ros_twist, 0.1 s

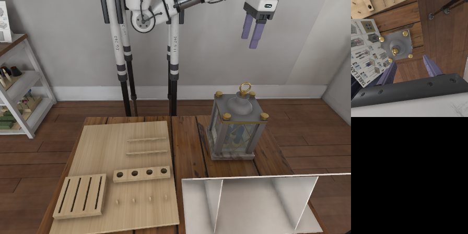R 584 352 425, 0 -1 -100, -100 3 0, 70. Base. Camera 1183 65 646, -74 8 -67, 8 100 3

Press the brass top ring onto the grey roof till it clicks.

finished: true
